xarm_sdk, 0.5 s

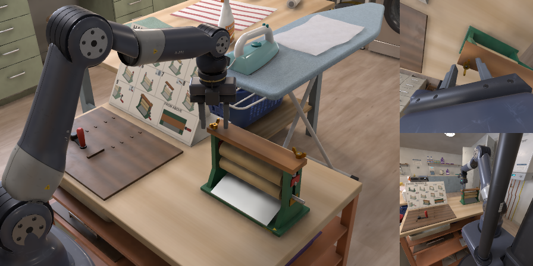R 583 -35 206, 1 -1 -100, 64 -77 1, 46. Base. Camera -169 -763 860, 58 60 -55, 70 -71 -4
arm.set_servo_cartesian([582.9, -35.2, 206.2, 179.3, 0.2, 40.0])
arm.set_gripper_position(354)
base.move(0.0, 0.0, 0.0)

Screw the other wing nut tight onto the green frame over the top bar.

arm.set_servo_cartesian([582.9, -34.9, 206.5, 179.9, 0.6, 101.0])
